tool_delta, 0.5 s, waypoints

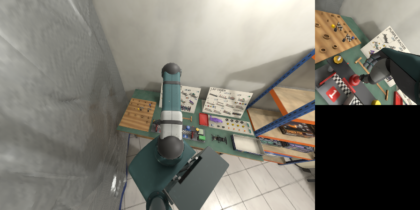R 58 886 493, 3 100 2, 1 -2 100, 27, tips 15 26 125, 24 68 125, 6 68 125. Base. Camera 1052, 0 81 59, 100 0 0

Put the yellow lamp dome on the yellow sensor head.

R501501487500500500504t500498499i500502500m500502500 B500500500
